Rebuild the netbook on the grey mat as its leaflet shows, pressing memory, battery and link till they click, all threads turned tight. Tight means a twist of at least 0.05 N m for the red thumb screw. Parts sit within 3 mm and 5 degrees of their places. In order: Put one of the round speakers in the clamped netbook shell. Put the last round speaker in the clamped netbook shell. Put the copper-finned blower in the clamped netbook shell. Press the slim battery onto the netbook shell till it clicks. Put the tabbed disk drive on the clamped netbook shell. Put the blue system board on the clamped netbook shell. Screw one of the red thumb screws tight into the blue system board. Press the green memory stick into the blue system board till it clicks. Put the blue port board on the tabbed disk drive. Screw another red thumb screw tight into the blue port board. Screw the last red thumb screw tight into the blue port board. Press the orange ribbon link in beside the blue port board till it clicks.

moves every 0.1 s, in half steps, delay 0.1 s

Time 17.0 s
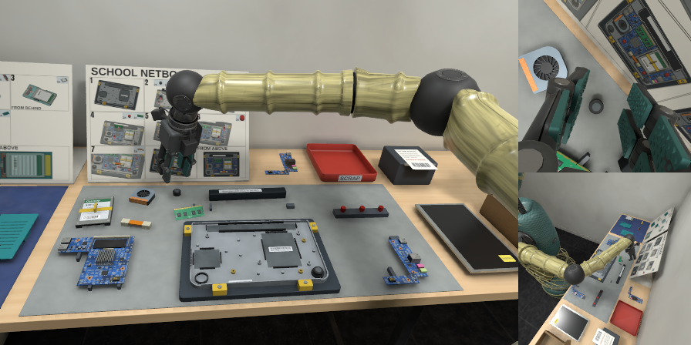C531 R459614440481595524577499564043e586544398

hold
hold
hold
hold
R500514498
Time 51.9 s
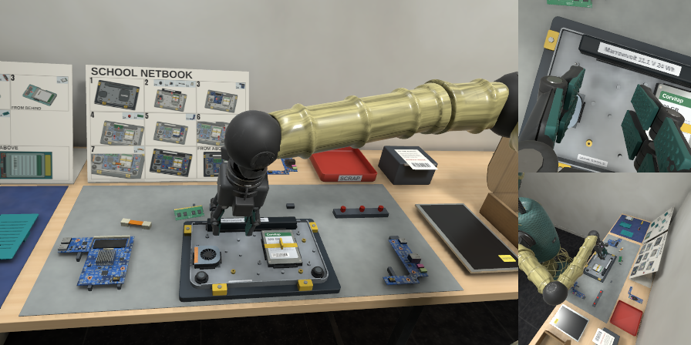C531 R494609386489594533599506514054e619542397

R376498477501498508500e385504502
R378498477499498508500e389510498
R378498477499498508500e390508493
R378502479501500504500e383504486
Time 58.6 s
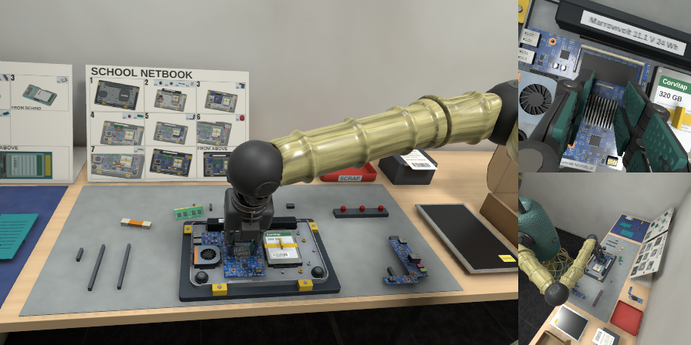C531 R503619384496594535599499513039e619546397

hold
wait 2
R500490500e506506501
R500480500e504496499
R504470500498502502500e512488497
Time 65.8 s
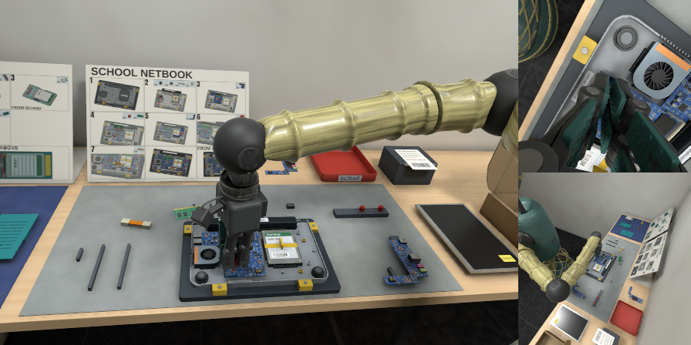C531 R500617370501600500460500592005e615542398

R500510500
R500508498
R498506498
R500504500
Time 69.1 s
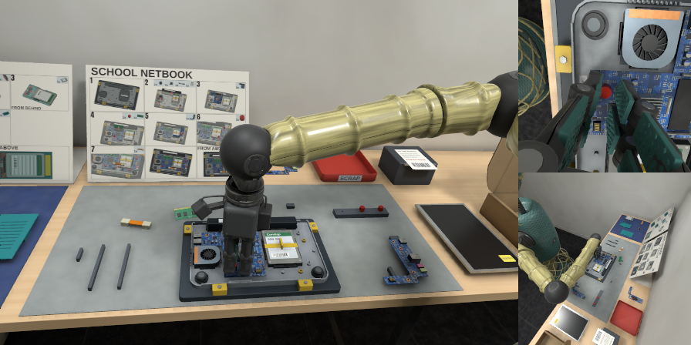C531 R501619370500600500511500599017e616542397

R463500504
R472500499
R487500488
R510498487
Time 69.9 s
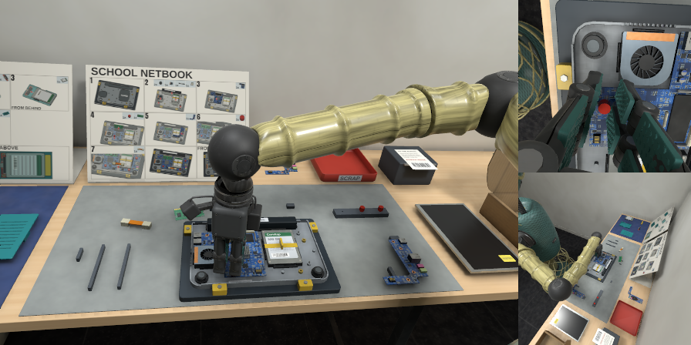C531 R498619370500600500511500599017e613543398

R535500494
R526500499e525504497
R511498507e514508500
R491500511
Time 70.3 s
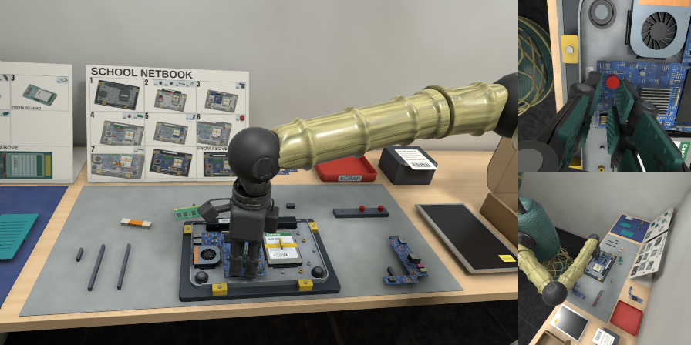C531 R505619369500600500512500599016e620543397

R473500509
R465500506
R463500506
R465500506e464500502
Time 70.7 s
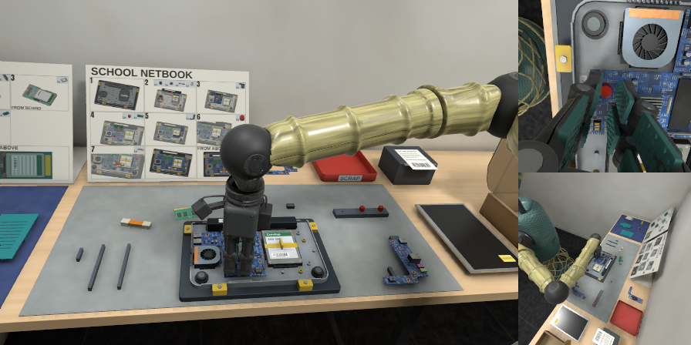C531 R501619370500600500511500599017e616543397

R463500504e464502502
R472498499e472502501
R487498488e484498500
R510500487e506498499
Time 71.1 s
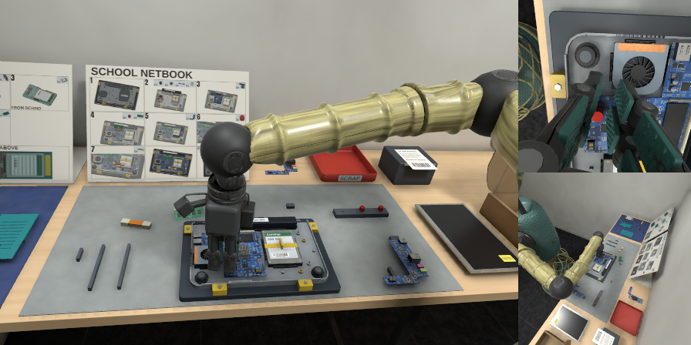C531 R494619371501600500512500599016e609543398

R527500491e526504499
R535500492
R537500492
R537500492
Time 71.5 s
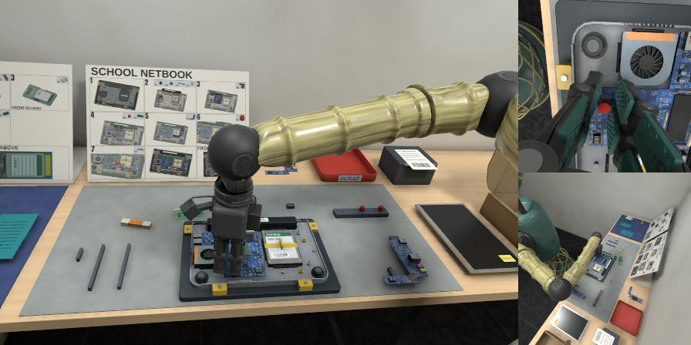C531 R498619370500600501512500599017e613543398

R535498494
R526498499e525504497
R511500507
R491500511
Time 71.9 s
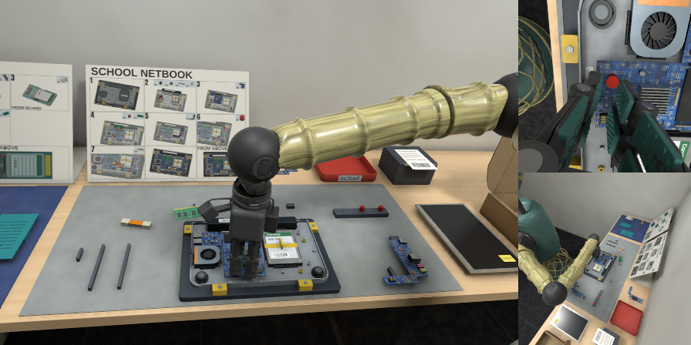C531 R505619369500600500512500599016e620543397

R475500509
R465500506
R463500506e465504504
R461500505e463506504
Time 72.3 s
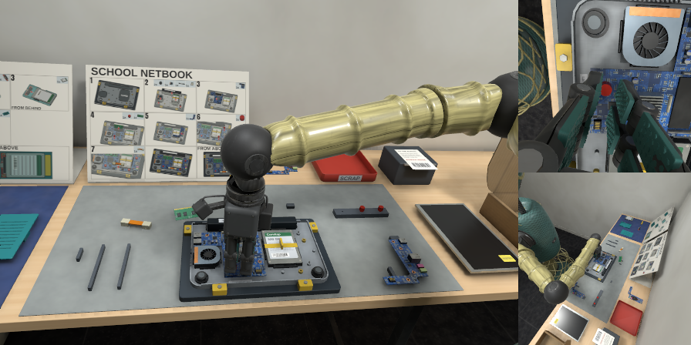C531 R501619370500600500511500599017e617542397

R461500503e465504504
R470500498
R485500490
R510500487
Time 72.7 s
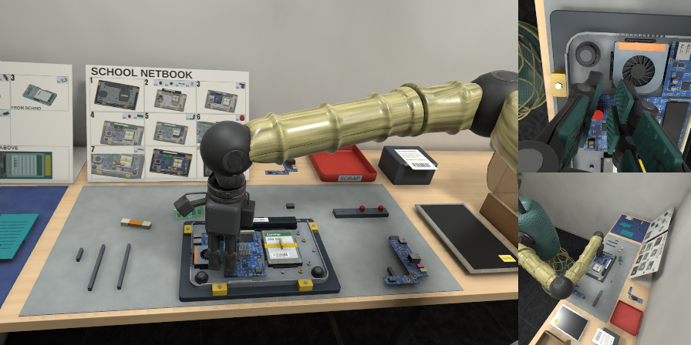C531 R494619371501600499512501599016e609543398

R525500491
R531500496
R526500499500498500500
R516500502500466498500e518510500
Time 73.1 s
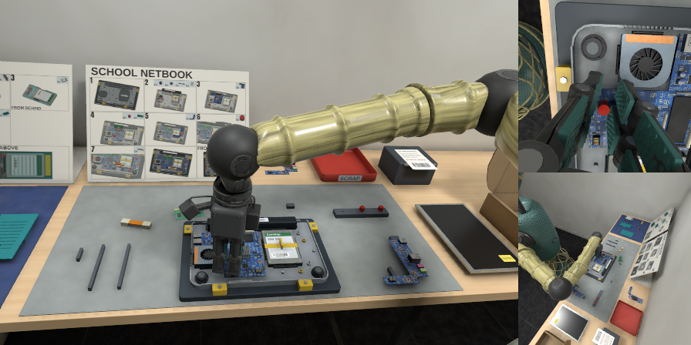C531 R498619370500600500511500599017e613542398

R506500501500426498500e506512501
R500502500500432500500
R500500500500466500500
hold
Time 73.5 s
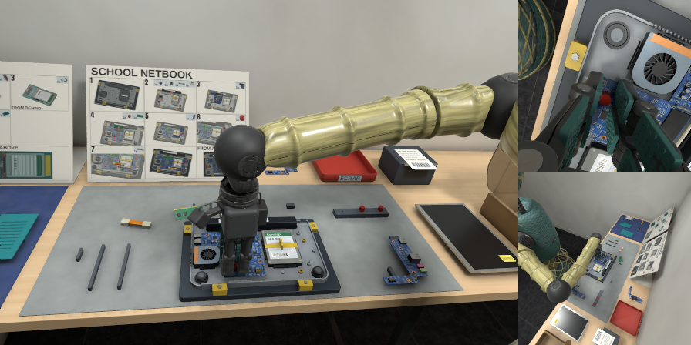C531 R500619370500600500474500597016e615544398

R498498500500500500484
hold
hold
hold
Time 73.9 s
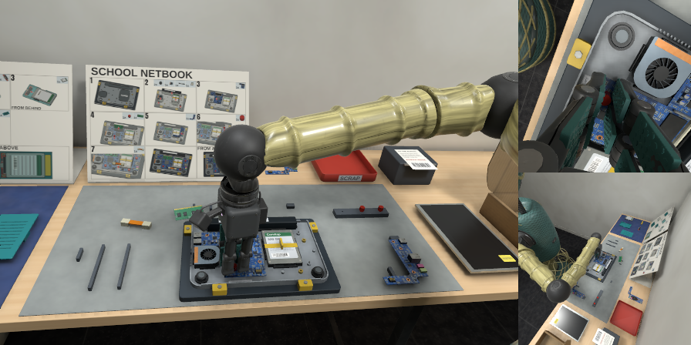C531 R500619370500600500470500595007e615543398

hold
R500500498500522500500
R500500498500556500500e500500500
R500500498500578500500
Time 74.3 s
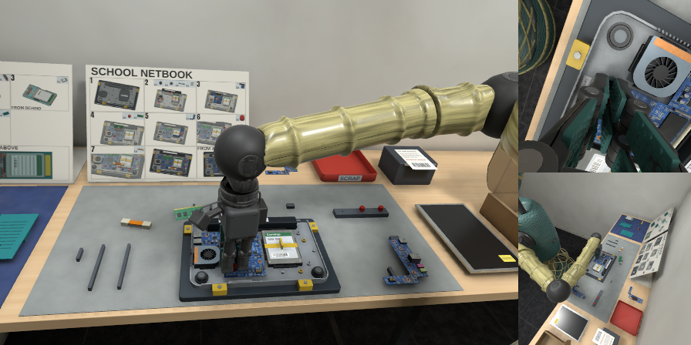C531 R500619370500600500476500597005e615543398

R500500498498582500500e502500500
R500500498498584500500
R500500498500584500500e498498500
R500500498500564500500
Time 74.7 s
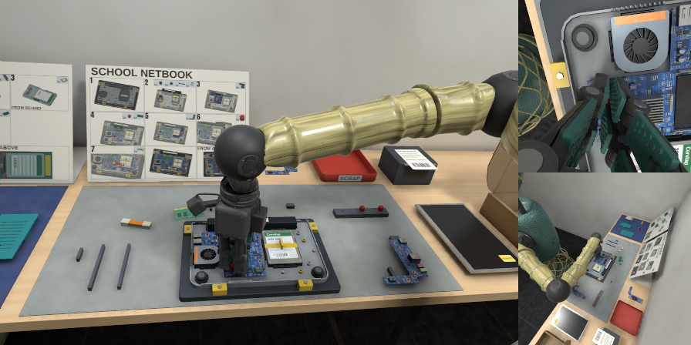C531 R500619370500600500535500594005e615542397

R500500498498530500500
hold
hold
R500500498500500500510
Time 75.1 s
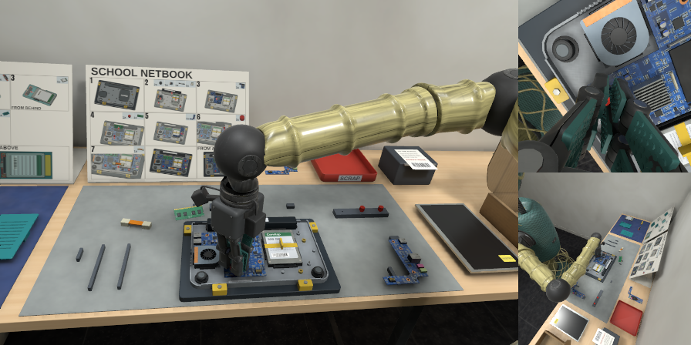C531 R500619370500600500560500580005e615542397

R500498498
hold
hold
hold
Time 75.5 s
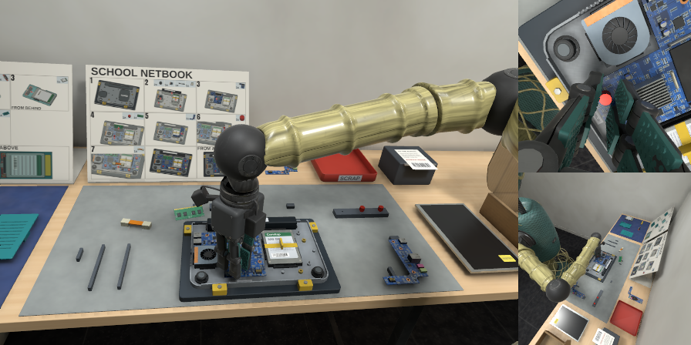C531 R500619370500600500560500580016e615542397

hold
R500492500
R500482500
R498470502502502500500e502488498
R493464507505504505505
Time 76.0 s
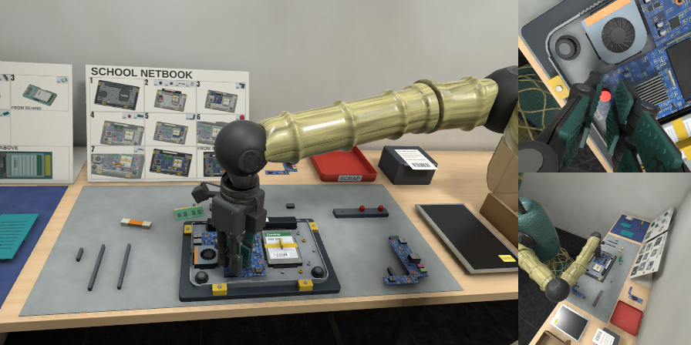C531 R500617370500600500560500580016e615540397

R481468526514508514500
R468478546523516523537e514490498
R455490569524524531500e514504498
R445498586524530535540e512516501
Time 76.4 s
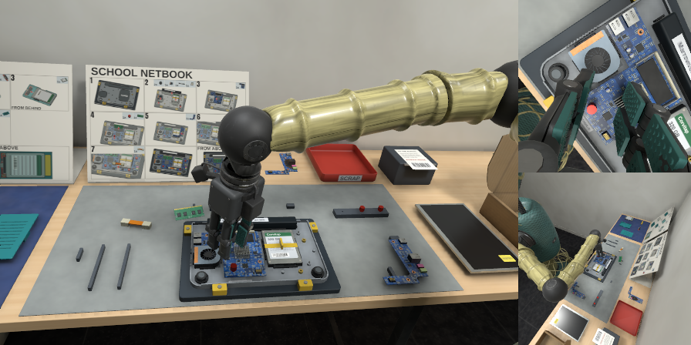C531 R495611377489598513567498574045e617537397

R440500595517534528534e493522505
R438498595505534521524e475520505
R438500597499534512500e459516505
R440504595495534505500e443514505
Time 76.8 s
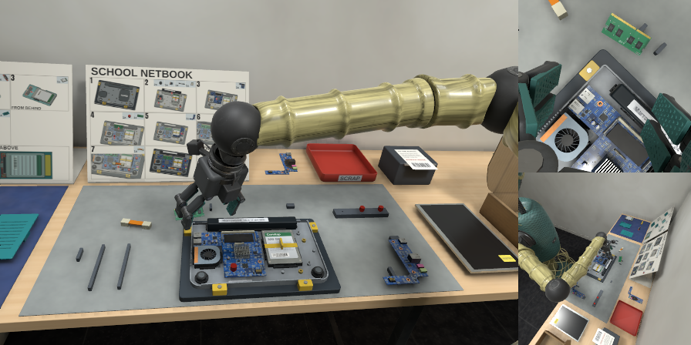C531 R482611398477594526583505556092e615541397

R448512582493532495500e431506504
R460524566494528487500e425504501
R473530543496518485500e434508500
R485532522498510486500e450512500
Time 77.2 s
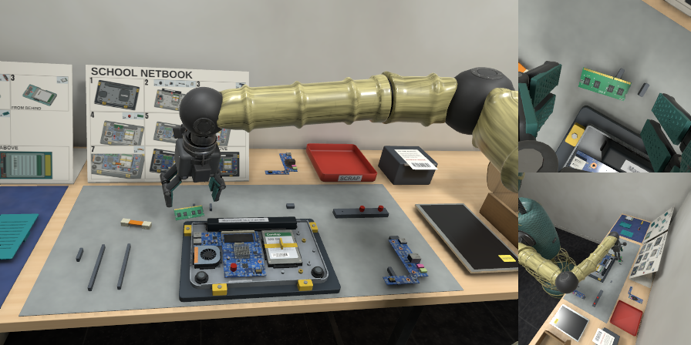C531 R473614414488596525593503536092e601543398

R495526509e476506499
R498518502e494504499
Re500502500
hold
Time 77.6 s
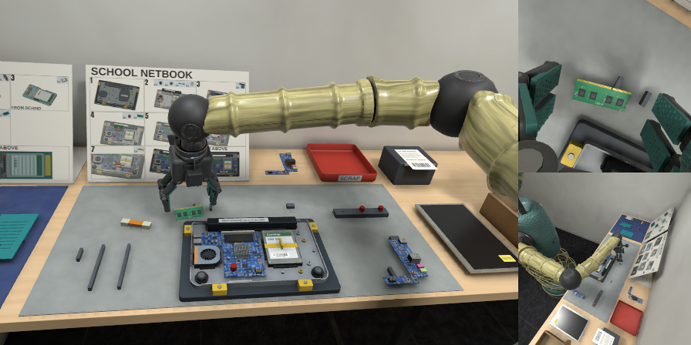C531 R472619416493597525594498533092e595544398

hold
R500502500
hold
hold
R500492500504500500500
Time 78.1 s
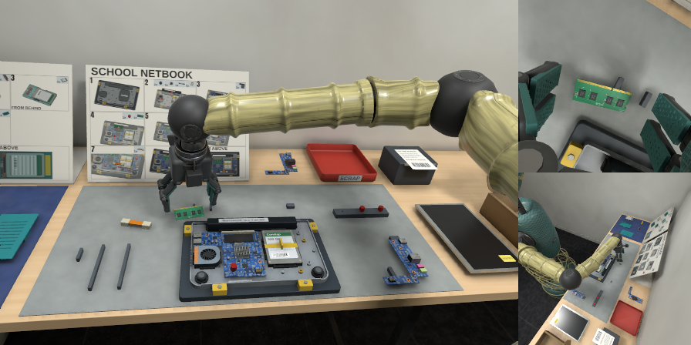C531 R472619416493597525594498534092e594544398

R500484500510500503500
R500472502521500509500e516480498
R497464506531500512500e518476498
R497470506538500515500e516478498
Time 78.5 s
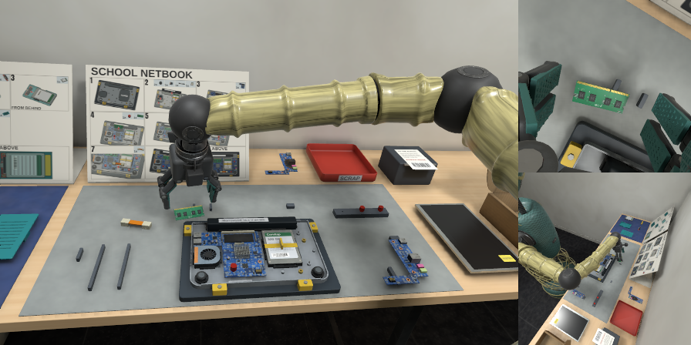C531 R472616417490594533594498533092e596542398

R497482506542498517500e514482498
R498498504538498515500e510496499
R498504504531500512500
R498516502519500508500
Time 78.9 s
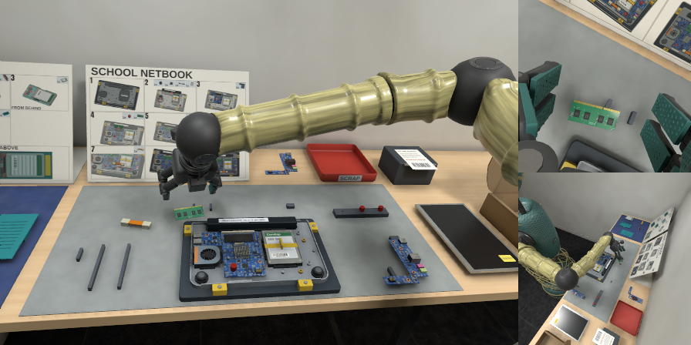C531 R471611418480579558594499534092e599538398

R498520500509500505500
R500516500
R500510500502500500500
hold
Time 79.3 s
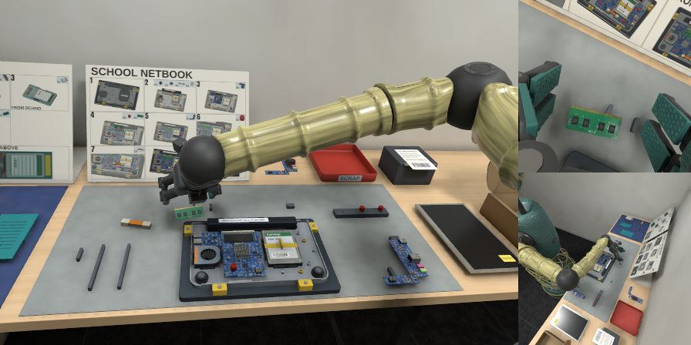C531 R471615418477572565594499534092e598540398

hold
hold
R500494498498500500500
R500488498
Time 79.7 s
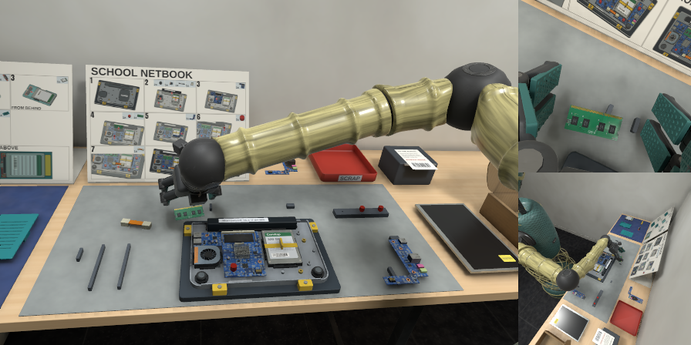C531 R471616418477572565594499534092e598541398

R500478498496498500500
R500474498492498499500e512490499
R500480496490498501500e512496499
R500490496490500501500e510502501
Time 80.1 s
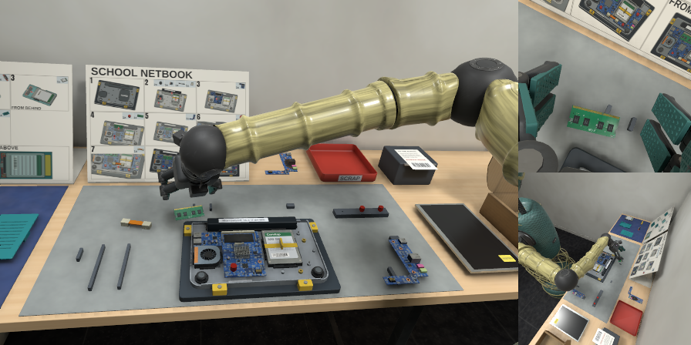C531 R471611418477575562594500535092e600539398

R500496498490500499500
R500498498490498499500
R502500496490498499500
R502500496490498501500
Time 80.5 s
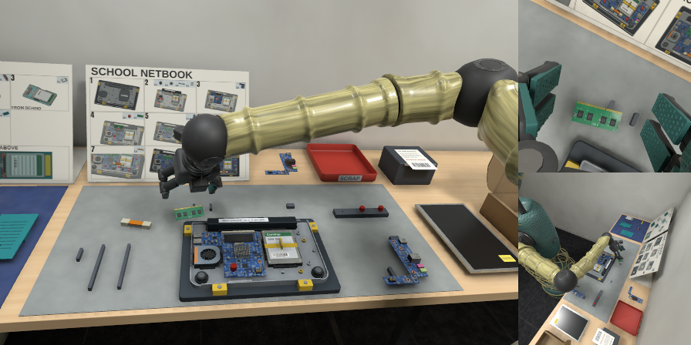C531 R471610417476579556594503535092e601539398

R500500496490498501500
R500500496490500499500
R500498496490500499500
R500500496490498499500
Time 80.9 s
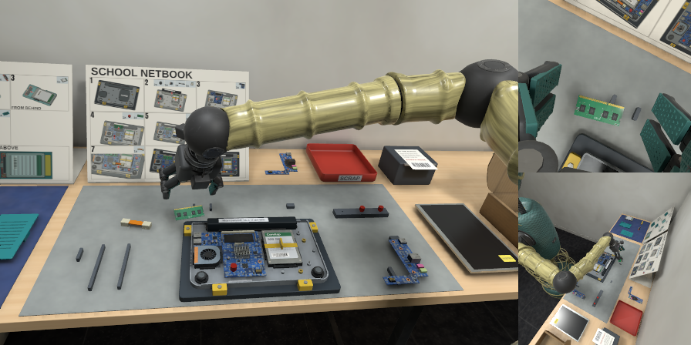C531 R472610416476584550593506535092e603539398

R500500496486498498500
R500500496480498496500
R500500496475498491500e492508501
R501502494467500486500
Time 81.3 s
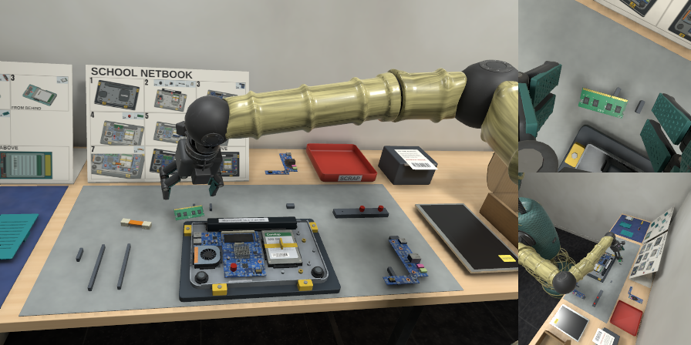C531 R472610416478590539593508536092e603539398

R503502494458500479500e472510501
R503502494451498474500
R503502494445498471500e441528501
R503502494443500469500
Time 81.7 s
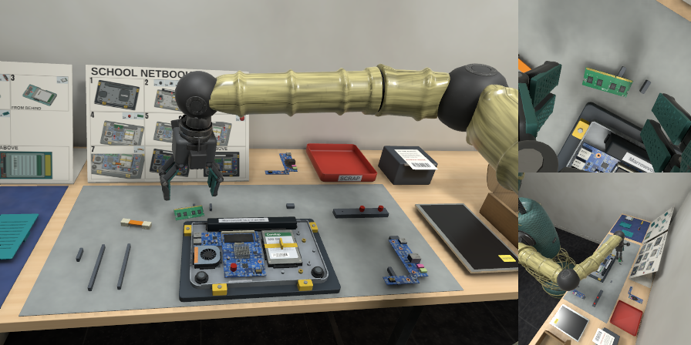C531 R472611414492599507594505534092e597541398

R503508494447500471500e434536496
R501512494453498476500e438542494
R500520496466498482500
R500524498479500487500
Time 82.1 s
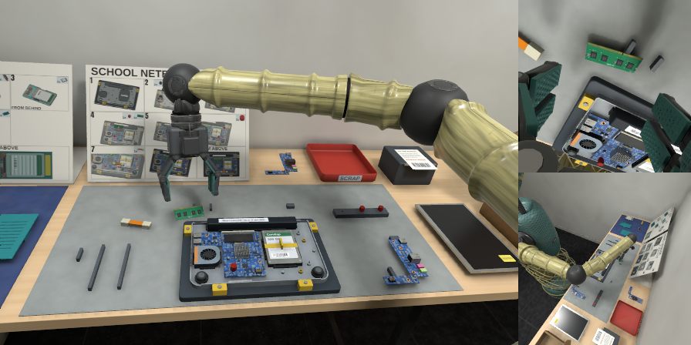C531 R473613413510595469594501534092e584549398

R500520496491500493500
R502512498
hold
hold
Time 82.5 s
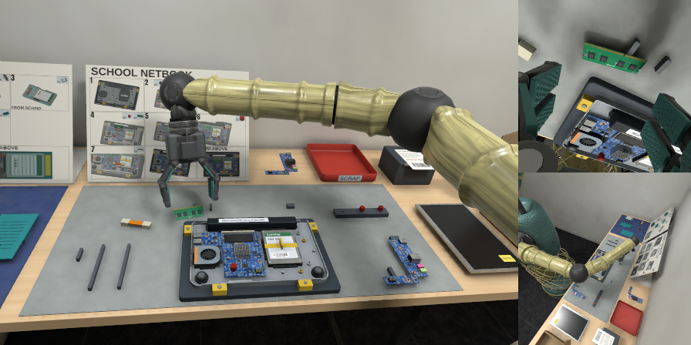C531 R473616413514592463594499534092e579553397

R498500500500500500500
hold
R500502500
R500512500
R500524500502500500484
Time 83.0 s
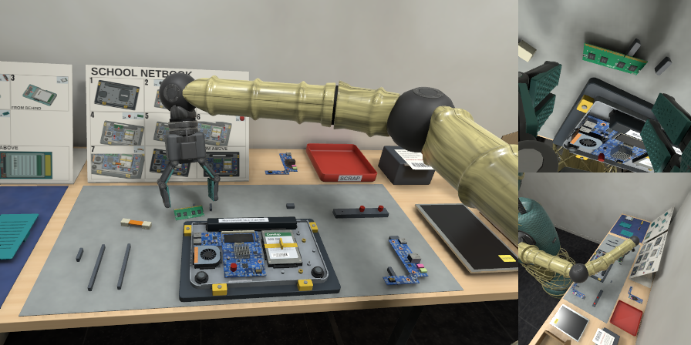C531 R473617413514592463594499534092e579553397

R500532498
R500534498e502520500
R500524498e502518500
R500514500e500510500
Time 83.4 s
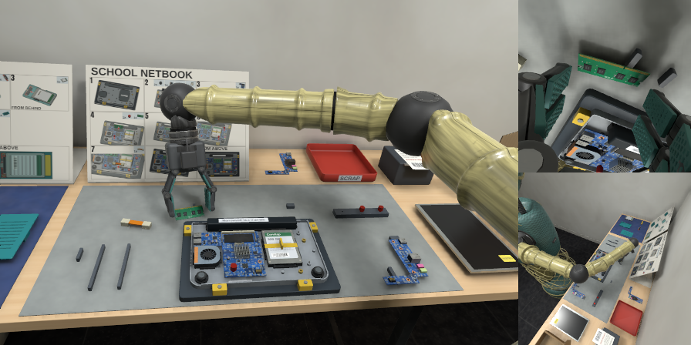C531 R473623413514592464594499534076e579556397

Re500502500
hold
hold
R500502500500500500489
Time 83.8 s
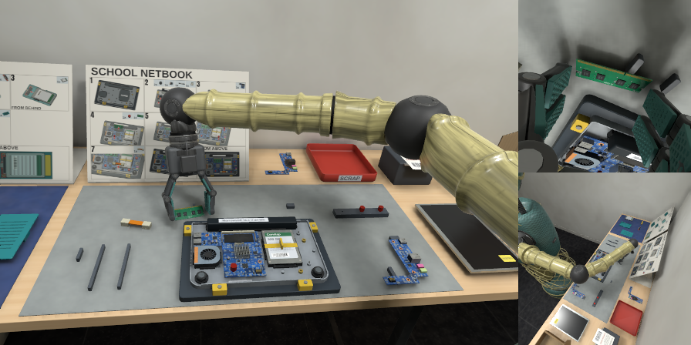C531 R473624413514592464594499534076e579557397

hold
hold
hold
hold
R500500500500500500496
